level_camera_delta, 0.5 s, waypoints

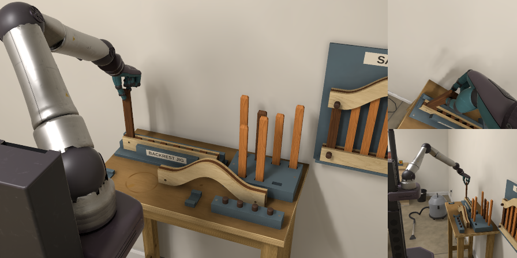R -242 731 1360, 1 100 4, 42 -4 91, 3, tips 15 34 125, 16 59 125, 7 45 63, -10 43 56, -22 42 51. Base. Camera 1761, -1 54 84, 100 2 0

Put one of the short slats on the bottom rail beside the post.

R564450468497499495512t500492500i499509500m500499507r500498507l501497507 B500500500
